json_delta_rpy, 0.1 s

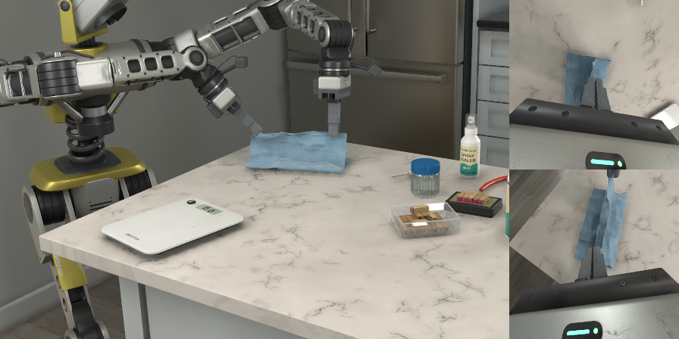R 405 253 997, 32 57 -76, 92 -38 10, 2. L 531 378 999, 11 -12 -99, 67 -72 17, 2. Camera 2022 -611 1523, -84 44 -32, 48 87 -5

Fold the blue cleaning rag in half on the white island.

{"right": {"position": {"x": -5.6, "y": 4.8, "z": -6.7}, "rotation": {"roll": -0.3, "pitch": -2.1, "yaw": 0.5}, "grip": 0.03}, "left": {"position": {"x": -6.1, "y": 5.3, "z": -6.0}, "rotation": {"roll": -2.7, "pitch": -2.7, "yaw": 0.2}, "grip": 0.03}}
